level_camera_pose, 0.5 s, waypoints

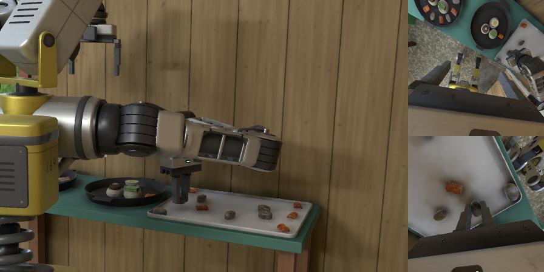R -52 388 1358, 0 100 0, -70 -1 -72, 21. L -290 50 1369, 0 100 0, 100 0 -7, 110. Base. Camera 422, 1 16 99, 100 -3 0
R487597590500600500430499428021 L427513592500600500600500493110 B500500500

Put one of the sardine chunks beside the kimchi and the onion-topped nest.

R467589599499600500425499434019
